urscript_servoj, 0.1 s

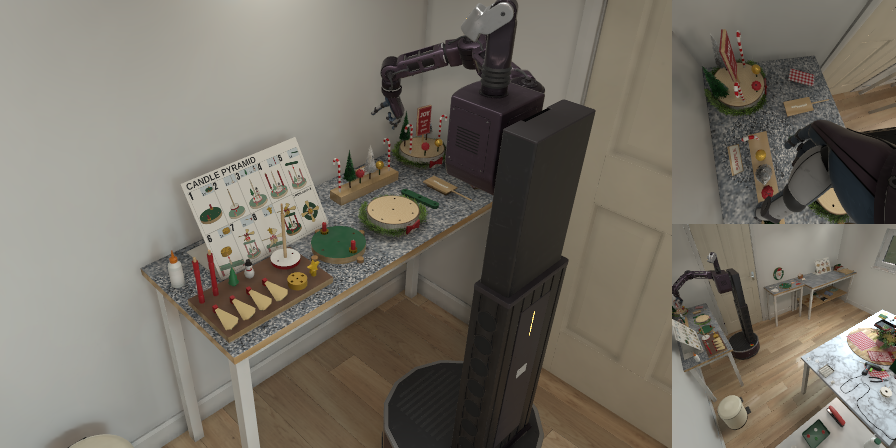R joints 98 33 -117 73 -86 72 5, 604 -212 1039, 55 23 -80, -61 -54 -58, 50, tips 13 -3 104, 13 82 105, 5 37 62, -8 34 56, -18 33 50. Torso joints 785. Base. Camera -744 1185 1949, 62 -54 -57, -66 -75 -1
servoj([1.7062, 0.5827, -2.0502, 1.2810, -1.5060, 1.2506, 0.0808])
rq_move(97)
set_thumb([0.013, -0.003, 0.104])
set_index([0.013, 0.082, 0.105])
set_middle([0.005, 0.037, 0.062])
set_ring([-0.008, 0.034, 0.056])
set_little([-0.018, 0.033, 0.050])
set_torso([0.785])
set_base([0.000, 0.000, 0.0000])

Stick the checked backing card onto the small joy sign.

servoj([1.6541, 0.6397, -2.0150, 1.2680, -1.4225, 1.2312, 0.1109])
set_index([0.013, 0.081, 0.105])
set_middle([0.005, 0.037, 0.063])
set_little([-0.018, 0.033, 0.051])
